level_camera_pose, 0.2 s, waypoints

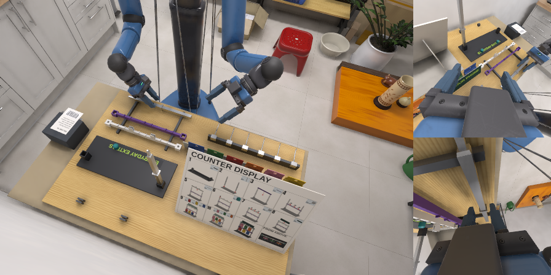R -194 853 645, 54 82 -19, 33 0 94, 35. L 67 652 473, -76 56 -33, -40 0 92, 94. Base. Camera 1763, 5 88 48, 100 -5 0
R452713411554582481533500594035 L517663368424556467460500592094 B500500500

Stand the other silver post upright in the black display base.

R452717411554582481534500594035 L517663368424555467460500592094
